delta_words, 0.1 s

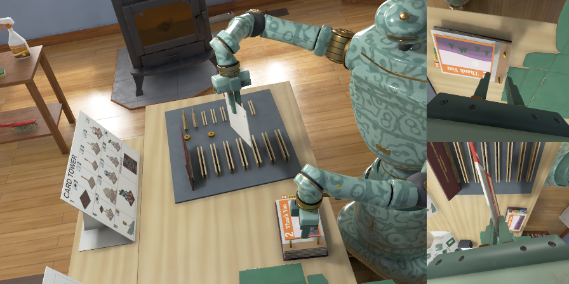R -81 956 1178, 3 96 -27, 94 6 34, 6. L 77 1138 827, -12 99 4, -4 3 -100, 33. Base. Camera 1257, -11 67 73, 99 16 0

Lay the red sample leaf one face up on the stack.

R right 34 up 30 near 35 tipnear 10 ccw 7 tipright 1 close 6 L up 19 away 10 tipaway 3 cw 4 tipleft 11 B500500500
